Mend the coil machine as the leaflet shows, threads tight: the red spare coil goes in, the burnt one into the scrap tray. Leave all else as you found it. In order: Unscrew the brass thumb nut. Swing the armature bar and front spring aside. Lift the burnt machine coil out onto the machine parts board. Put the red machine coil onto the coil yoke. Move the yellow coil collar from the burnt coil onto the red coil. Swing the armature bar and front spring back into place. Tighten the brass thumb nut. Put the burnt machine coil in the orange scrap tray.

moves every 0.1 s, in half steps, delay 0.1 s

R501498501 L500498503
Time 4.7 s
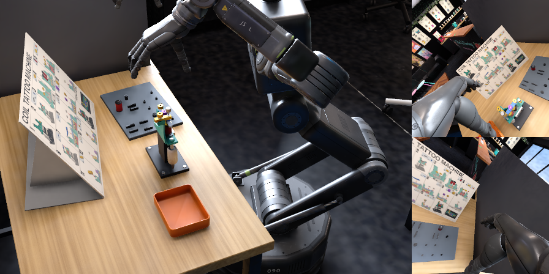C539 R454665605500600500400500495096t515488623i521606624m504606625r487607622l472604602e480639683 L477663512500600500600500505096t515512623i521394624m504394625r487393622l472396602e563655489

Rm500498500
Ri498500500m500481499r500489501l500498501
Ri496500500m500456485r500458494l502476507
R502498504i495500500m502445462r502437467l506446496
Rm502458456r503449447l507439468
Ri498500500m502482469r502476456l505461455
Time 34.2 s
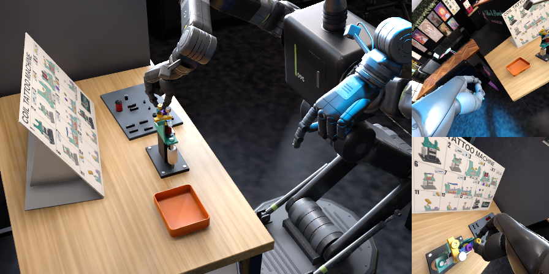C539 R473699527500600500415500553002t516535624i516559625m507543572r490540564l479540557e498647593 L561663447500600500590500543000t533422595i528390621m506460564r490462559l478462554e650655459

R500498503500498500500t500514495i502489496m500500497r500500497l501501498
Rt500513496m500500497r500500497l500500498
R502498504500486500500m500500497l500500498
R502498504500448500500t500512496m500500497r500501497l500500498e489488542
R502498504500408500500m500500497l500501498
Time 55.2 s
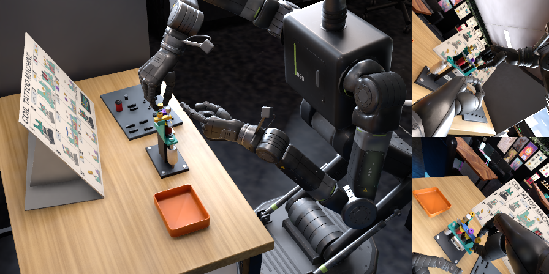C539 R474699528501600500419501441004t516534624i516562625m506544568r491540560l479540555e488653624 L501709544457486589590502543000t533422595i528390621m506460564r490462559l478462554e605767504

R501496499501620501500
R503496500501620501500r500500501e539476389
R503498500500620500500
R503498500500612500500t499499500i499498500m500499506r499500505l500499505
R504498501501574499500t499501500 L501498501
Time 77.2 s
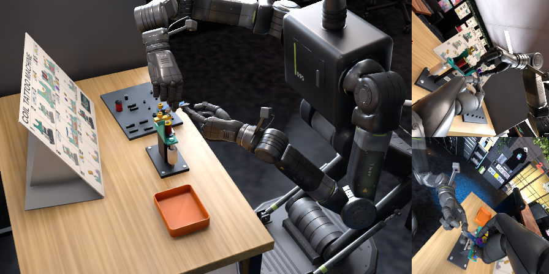C539 R480699530498600496537497407013t516528624i515566626m507544568r490540561l478540555e482673626 L501709543457487589590502543000t533422595i528390621m506460564r490462559l478462554e604766503

R498464493503560494500m500500505r500500502
R497480489501574499500r500500502e512452519
R497490486500580500500r500500502l500500502e513446515
R495494485500582500500r500500502e518440501
R495496485499584499500r500500502
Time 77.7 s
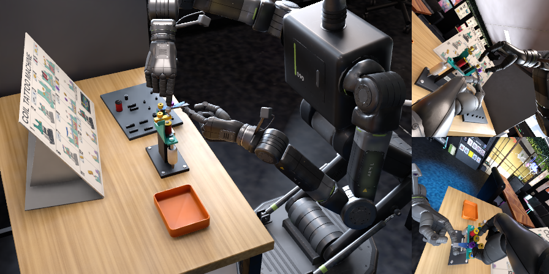C539 R479693528499600498492497400017t515525625i515569626m507543574r490540564l478539557e484664629 L501709543457487590590502543000t533422595i528390621m506460564r490462559l478462554e604766503

R494498483500584500500l501500501
R495500485499584501500
R495500485500584500500
R497502486500584500500e527452438
R497512489500574500500
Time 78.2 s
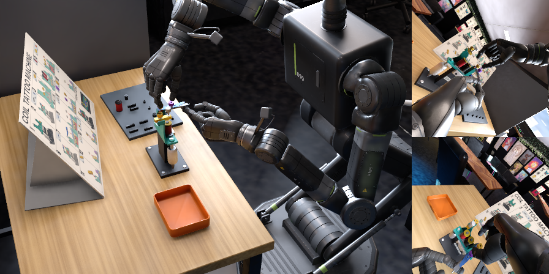C539 R477694524498600498431497428017t515525625i515569626m507543574r490540566l479539559e488652622 L501709543457486589590502543000t533422595i528390621m506460564r490462559l478462554e604766503

R497530489499554501500
R497542492499530501500
R497544494500514500500
R500536500
R503530503
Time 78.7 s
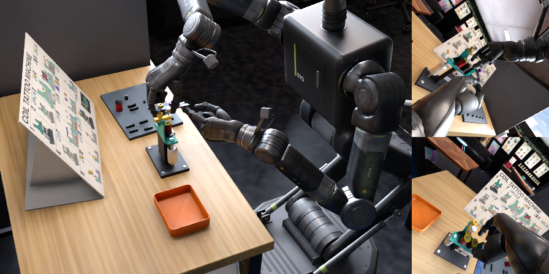C539 R476702522497600498408497461017t515525625i515569626m507543574r490540566l479539559e491650611 L501709543457486589590502543000t533422595i528390621m506460564r490462559l478462554e604767503

R503520503t500507500i500495500
R503508500
Rt500507500i500494500
Rt500503499i500498499
R501498501t501507498i501493498m500500499r500500499l500500499
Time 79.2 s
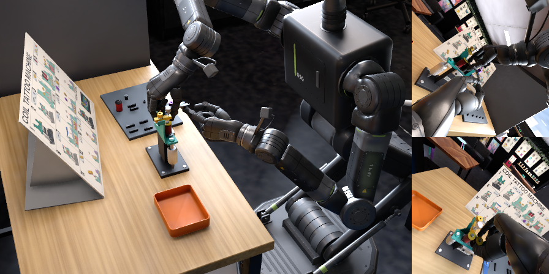C539 R476705522497600499408497461008t515531625i515564626m507544574r490540566l479539559e490651611 L501709543457486589590502543000t533422595i528390621m506460564r490462559l478462554e604767503

Rt501510497i501491497m500500497r500500497l500500497
Ri501491498
Rm500500497r500500497
Rm500500497r500500497l501501498
Rm500500497l501501498
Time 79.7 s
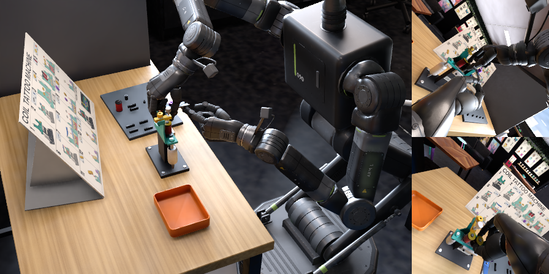C539 R476705522498600499408497461005t515533624i515563625m507544571r490540563l479539556e490651611 L501709543457486589590502543000t533422595i528390621m506460564r490462559l478462554e604767503

Rm500500497r500500497l501501498
R501494501m500500497l500500498
R501480501m500500497r500501497l500500498
R501464501e509482502
R501446501m500500497r500501498l500501498e513474504
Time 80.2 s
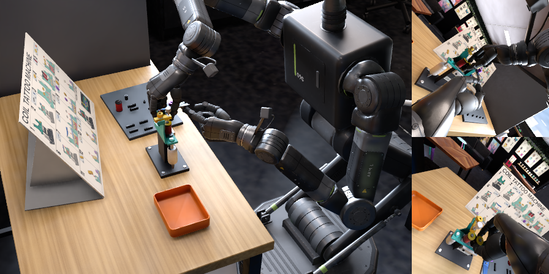C539 R476704522498600499408497461005t515533624i515562625m507544566r490541558l479540553e490650611 L501709543457486589590502543000t533422595i528390621m506460564r490462559l478462554e604767503

R500434503e516470504
R499420507
R492412515m499501499r499501499l500501499
R475432545
R454464577
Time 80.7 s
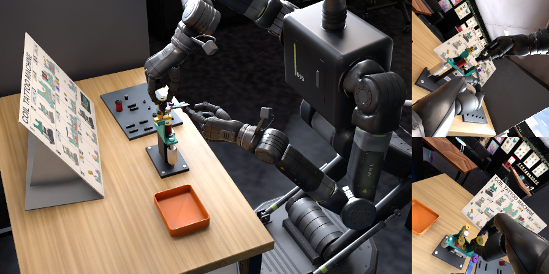C539 R476689523498600499408497461006t515533624i515562625m507544563r490541557l478541551e493644613 L501709543457486589590502543000t533422595i528390621m506460564r490462559l478462554e604766503

R439498602e486516595
R438518606e488524600
R441538600e489534595
R447556590e490542588
R451574583
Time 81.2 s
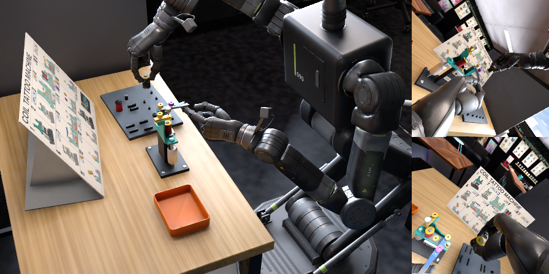C539 R462688543497600498408497461006t515533624i515562625m506545563r490542556l478542551e491648633 L501709543457487590590502543000t533422595i528390621m506460564r490462559l478462554e604766503

R457584577
R461594570
R466598561
R476602541e496548537
R488600522e494540519
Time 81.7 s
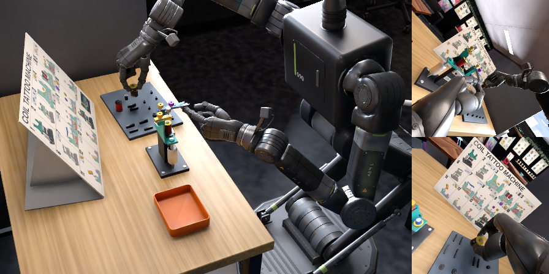C539 R452709561498600498408497461006t515533624i515562625m506545563r490542556l478542551e489661650 L501709543457487590590502543000t533422595i528390621m506460564r490462559l478462554e604766503

R499580504
R503554500
R503526500
hold
hold
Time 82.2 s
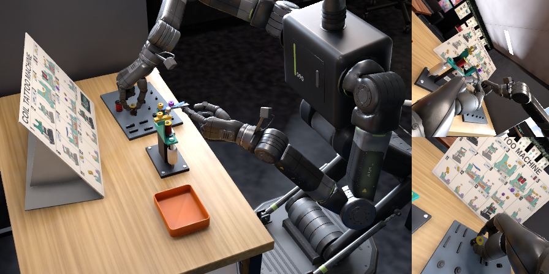C539 R450726564498600499408497461006t515533624i515562625m506545563r490542556l478542551e487668652 L501709543457487589590502543000t533422595i528390621m506460564r490462559l478462554e604766503

hold
hold
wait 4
R503496497
hold
hold
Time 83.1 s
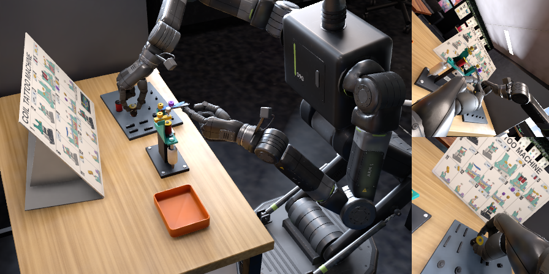C539 R450726564498600499408497461006t515533624i515562625m506545563r490542556l478542551e487668652 L501709543457487589590502543000t533422595i528390621m506460564r490462559l478462554e604766503

hold
R503506500
R503514500
R503520500
R501518499t500506498i501494498r500501500
Rt500502500i500498500
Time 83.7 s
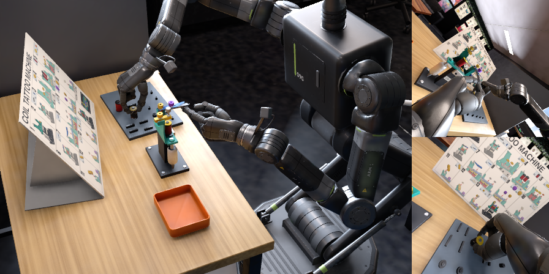C539 R450729564498600499408497461006t515533624i515562625m506545563r490542556l478542551e487670652 L501709543457487589590502543000t533422595i528390621m506460564r490462559l478462554e604766503

R503504500t500499500i500501500r500499500
Rt500499500i500501500r500499500
Rt500498500i500502500
Rt500498500i500502500
Rt500494500i500504500m500500502r500500501l500499501
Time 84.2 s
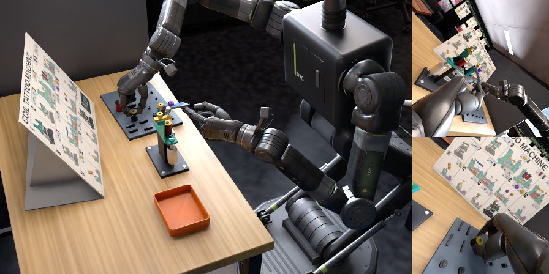C539 R450730564498600498408497461009t515531625i515564625m506545563r490542556l478542551e487671652 L501709543457487590590502543000t533422595i528390621m506460564r490462559l478462554e604766503

Rt500495500m500500504r500498503
Rm500499504r500499506l501498505
Rm500499507r500499504l501499503
Rr500500503l501499506
Rm500501504r500500502
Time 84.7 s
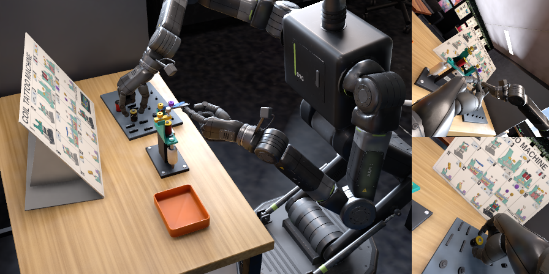C539 R450730564498600499408497461016t515526625i515569625m506544568r490540561l478540555e487671652 L501709543457487590590502543000t533422595i528390621m506460564r490462559l478462554e604766503

Rm500500502r500500502l500499504
Rm500500502r500500502l500500502
Rm500500502r500500502l500500501
Rm500500502r500500502
R503484500
R503462500r500500501
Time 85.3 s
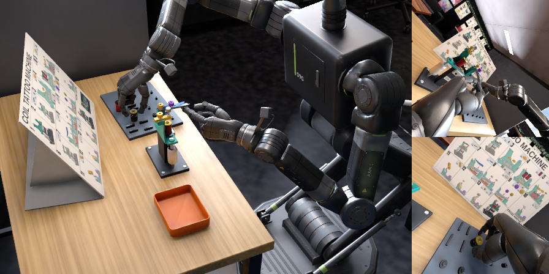C539 R450730564498600499408497461016t515525625i515569625m506543574r490540565l478539559e487670652 L501709543457487589590502543000t533422595i528390621m506460564r490462559l478462554e604766503

R500430503e507470507
R498402509e515458508 Le500500500
R488396527t500499500
R477414555
R466458572
